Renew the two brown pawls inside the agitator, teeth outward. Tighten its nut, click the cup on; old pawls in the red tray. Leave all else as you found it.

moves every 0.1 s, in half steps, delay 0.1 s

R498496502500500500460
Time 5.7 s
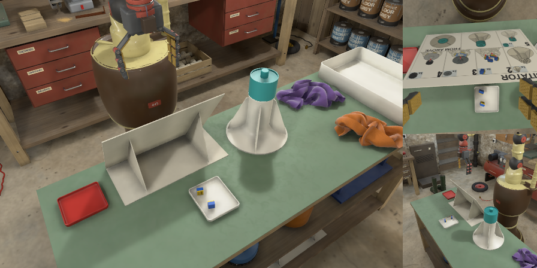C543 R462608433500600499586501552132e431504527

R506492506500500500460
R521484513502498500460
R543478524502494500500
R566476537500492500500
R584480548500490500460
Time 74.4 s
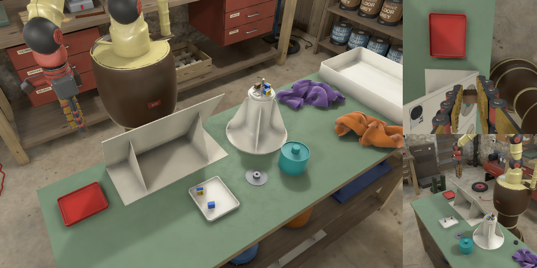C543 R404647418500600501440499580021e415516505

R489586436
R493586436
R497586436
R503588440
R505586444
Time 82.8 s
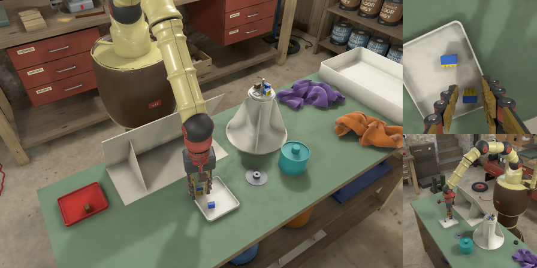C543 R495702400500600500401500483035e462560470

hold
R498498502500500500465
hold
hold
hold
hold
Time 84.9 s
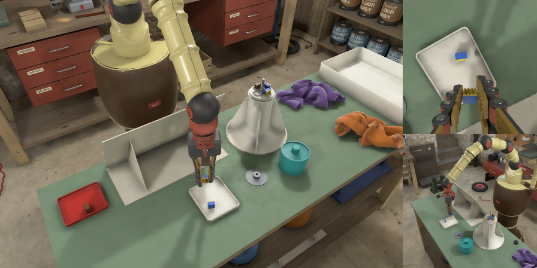C543 R500683400500600499400500494021e462549477

R550414552502532500500
R551418560500536500500
R549426568502538500500
R549430572502538500500
R550436576502540500500
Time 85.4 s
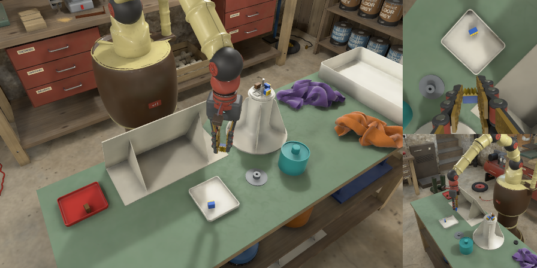C543 R514661414500600499403500526021e465535491

R550440580500540498500
R550444584502538498500
R548448588502536500500
R546454588502534500500
R546458590502532500500
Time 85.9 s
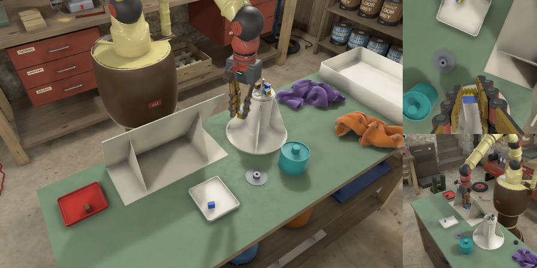C543 R529645436500600499419501559021e467524506

R546462594502528500500
R544468596502524500500
R540478592502518498500
R534486585502514498500
R521500569502510500500
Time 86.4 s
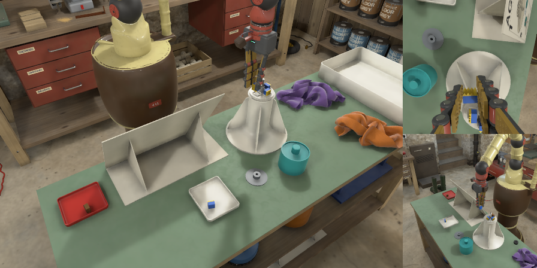C543 R542637461500600499436501577021e468518520

R510514552502506500500
R503526528
R498532510
R496528502
R496516502
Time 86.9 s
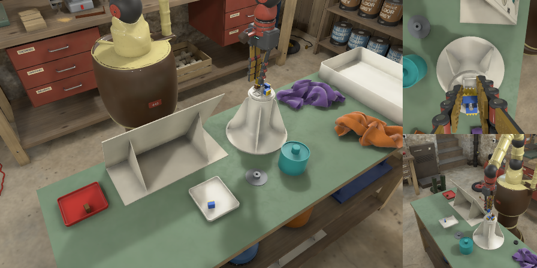C543 R546642473500600499440500580021e470519524

R496504502
hold
hold
hold
R498498500
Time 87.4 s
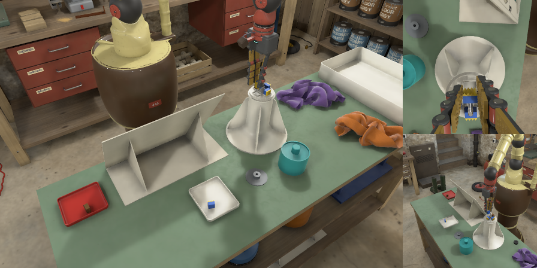C543 R545644473500600499440501580021e470519524

R498502500
R498506500
R496508502
R496506502
R496506500
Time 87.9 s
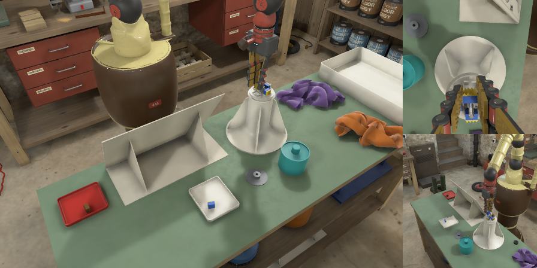C543 R546646473500600500440500580021e471520523

R498506500
R498506500
R498504500
R496506502
R496506502
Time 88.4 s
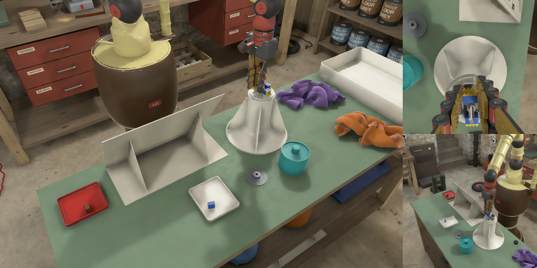C543 R546649473500600500440500580021e472521522

R496506502
R496504500
R498506500
R498508500
hold
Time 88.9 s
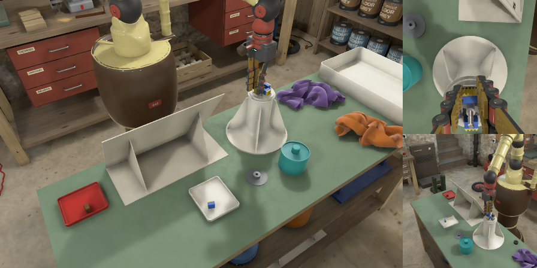C543 R545651473500600500440500580021e473522522

hold
R498500502500500500514
hold
hold
hold
hold
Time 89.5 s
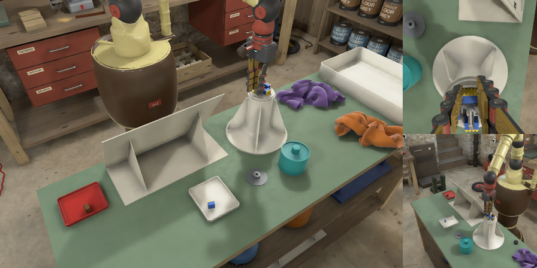C543 R545652473500600500440500580023e473522522

hold
R496492500
R496480500
R496464500
R496448500
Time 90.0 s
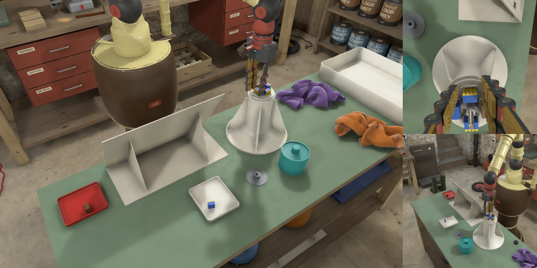C543 R546651473500600500440500580035e473522522

R496442502500496500500
R498452508500478500500
R501468512500458500500
R501482516500446500500
R499490518500438500500
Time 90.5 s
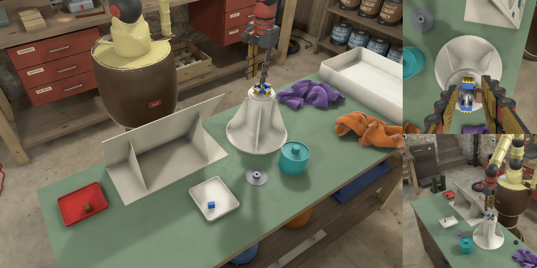C543 R546639475500600499424501565035e468517526

R497496518500434500500
R499496518500434500500
R499496516500434500500
R499496516500434500500
R499498516502436500500
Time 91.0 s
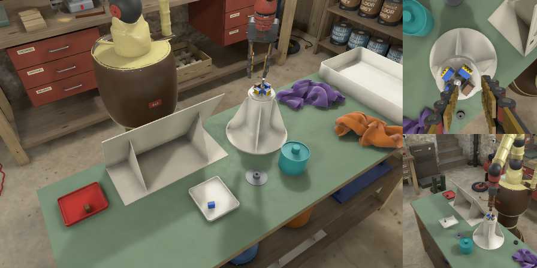C543 R546638479500600499400500509035e468516528

R499498518502436500500
R499500518500434500500
R499500520500436500500
R499500518500448500500
R499500514500462498500
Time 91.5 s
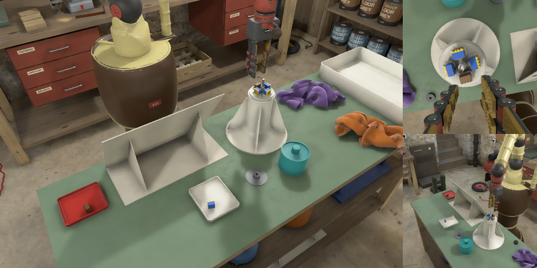C543 R547639484500600499413499451035e468516530

R498498508500478498500
hold
hold
hold
R496510502
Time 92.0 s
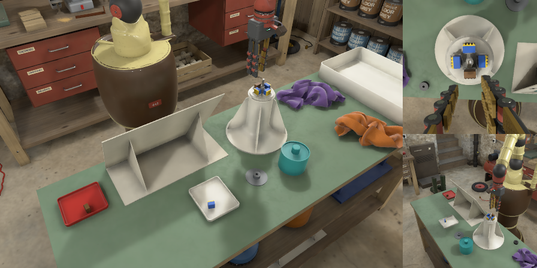C543 R547640486500600499421500439035e468516530

R496522502
R496534502
R496538500
R496532500500500500500
R496522500
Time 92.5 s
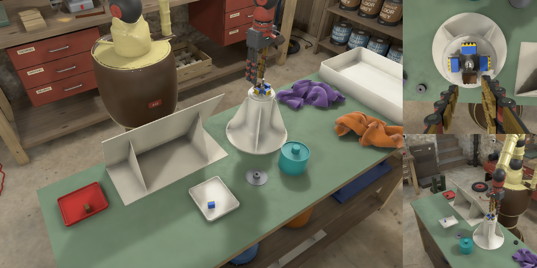C543 R547648486500600499420500439035e471518529

R496514502
R496510502
Re518502489
R498500500
hold
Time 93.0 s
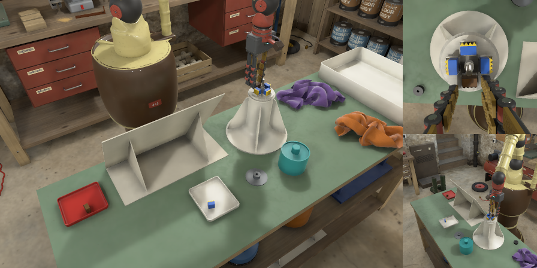C543 R547652486500600499420500439035e473519528

R496496500500500500465
hold
hold
hold
hold
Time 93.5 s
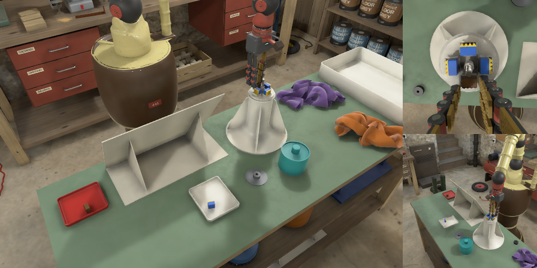C543 R547652486500600499420500439025e473519528

hold
hold
hold
hold
hold
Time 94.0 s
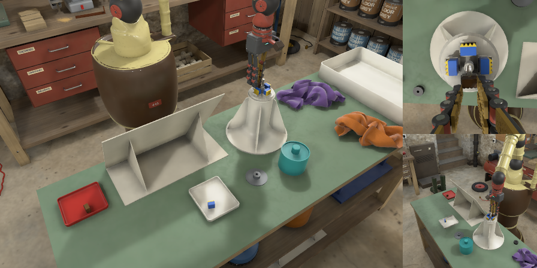C543 R547652486500600499420500439021e473519528

R498482502
R496466502
R488456507500502500500
R474458511500504500500
R448458510500508500500
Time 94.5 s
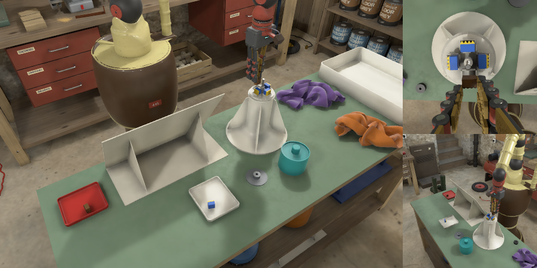C543 R546645486500600499420500440021e470517529

R424456503500510500500
R406456494502514500500
R399460487502516502500
R397466479500518502500
R399470475500520502500
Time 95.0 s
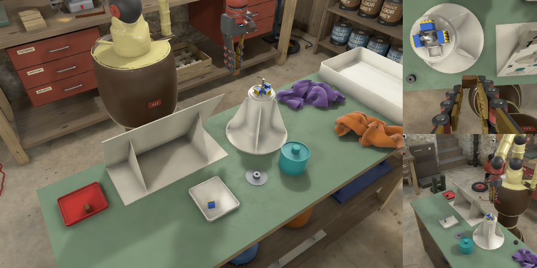C543 R524635486501600500413501450021e452508535

R397472471500522502500
R396476469500522504500
R396478465500522504500
R398482463498524502500
R398484459498526502500
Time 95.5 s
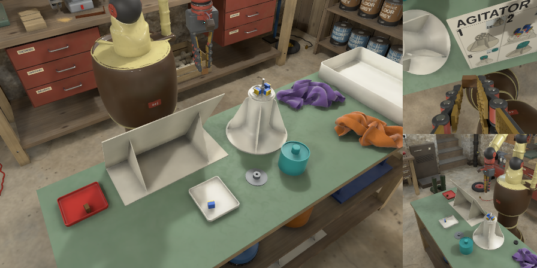C543 R496629477501600500405501469021e436504541

R398486459500526504500
R398490457500526504500
R400494453498526502500
R402496450498528502500
R402498448498528504500
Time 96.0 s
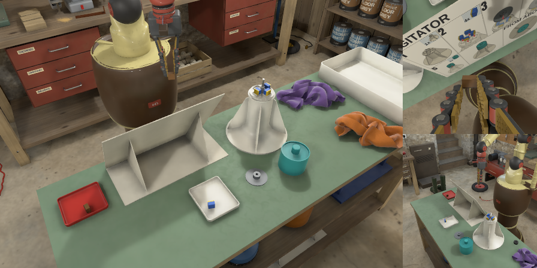C543 R470626465502600500400502493021e428502545

R401504446498528504500
R403508444500530502500
R405510444500530502500
R407514442498528504500
R409520440498528504500
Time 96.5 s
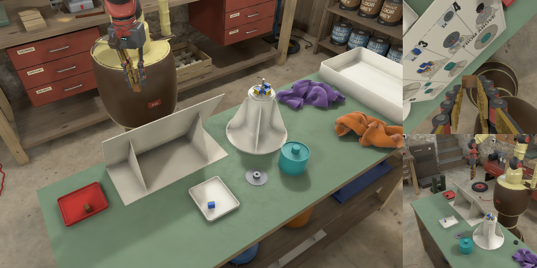C543 R444629451501600501402501520021e426503539

R413526440498530502500
R415530438498530502500
R419534436498528502500
R423540433498528502500
R427546433498528502500
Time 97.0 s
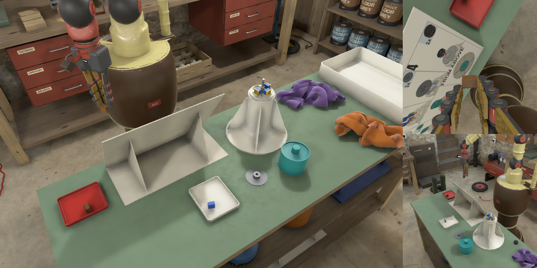C543 R421637434501600500411501546021e422507523

R433552433498528502500
R439558433498526502500
R447562432498524502500
R453566432498524502500
R459572434498524502500
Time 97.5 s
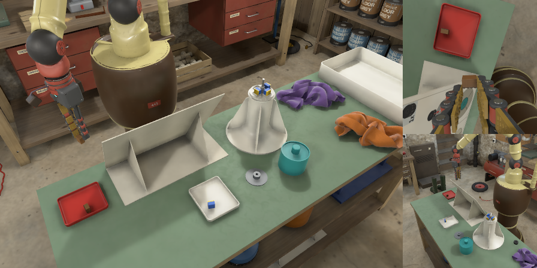C543 R405653416501600501425500566021e415518500

R465576436496524502500
R471578435496522502500
R477582437498520502500
R485584439498518502500
R489584442496518502500
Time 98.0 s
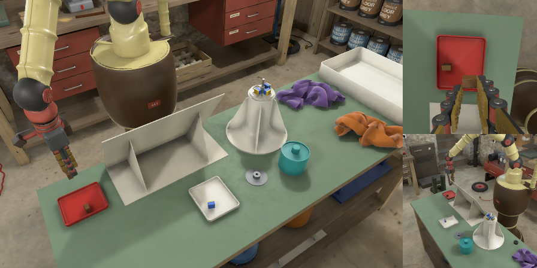C543 R396674398500600501440499580021e410536479

R496576450496514500500
R500564460496510500500
R503550470496508500500
R503538480498506500500
R503524486498504500500
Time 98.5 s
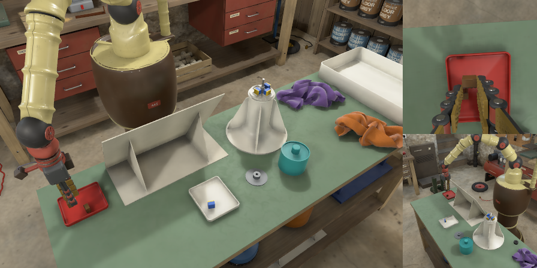C543 R395692386500600500449500586021e408553466

R502514492
R502504498
hold
hold
hold
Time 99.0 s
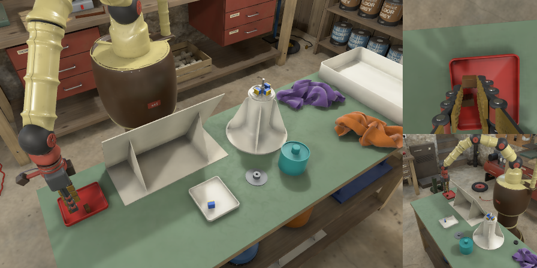C543 R395696384500600499450501587021e408557464

hold
hold
hold
R502496504
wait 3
R500508502
R500518502
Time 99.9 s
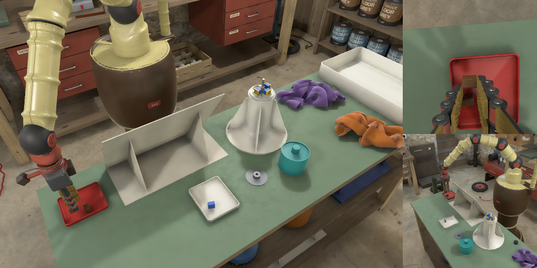C543 R396696384500600499450500587021e408557464

R500520502
R500514502
R502510504
R502508504500502500514
R500502502
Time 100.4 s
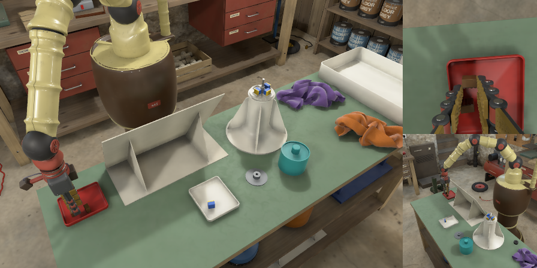C543 R396701384500600500450500587021e408560462

hold
hold
hold
hold
hold
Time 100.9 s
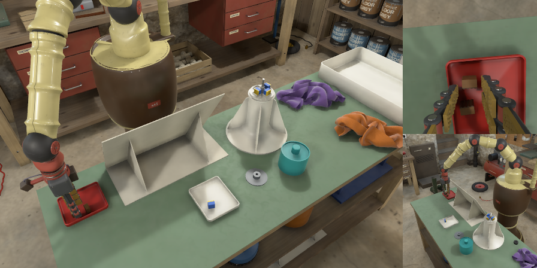C543 R396702384500600500451500587035e408561461

hold
R500482502
R502466498500498500500
R509460478500494500500
R520466459500490500500
R546466446500484500500
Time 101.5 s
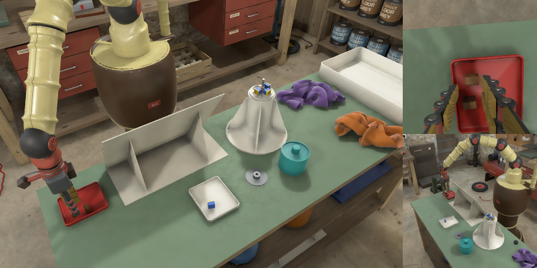C543 R396697382500600500449500586035e408559462

R572462445500476500500
R592466460498472500500
R603472479498468500500
R610478497500466500500
R610482505500464500500
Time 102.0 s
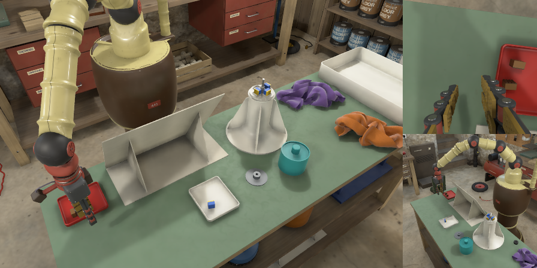C543 R416689370500600500431500572035e419561459

R611490511500462500500
R611494517500460498500
R609494523500460498500
R607494525498460498500
R609496527498460498500
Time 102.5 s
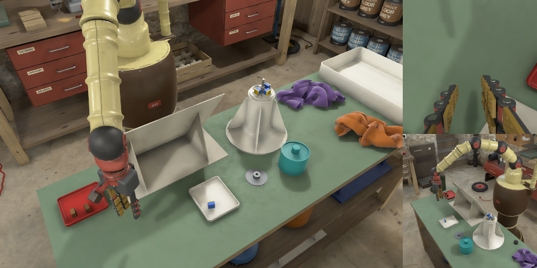C543 R450687373499600500408499540035e438559461

R608498531500460498500
R608502535502462500500
R606502537500464500500
R604504539500466498500
R600504541500470498500
